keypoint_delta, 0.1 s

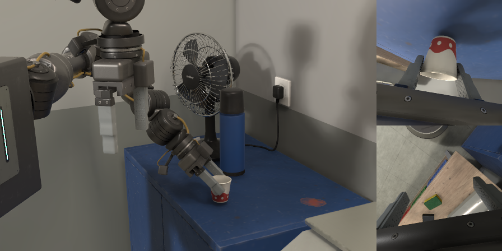R -103 243 780, 0 100 0, 30 0 96, 110. L 69 534 1245, 68 71 -18, 26 0 97, 52. Camera 1487, -1 29 96, 100 3 0

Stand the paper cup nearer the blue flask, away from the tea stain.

R500500500 L500509500499501496502501505
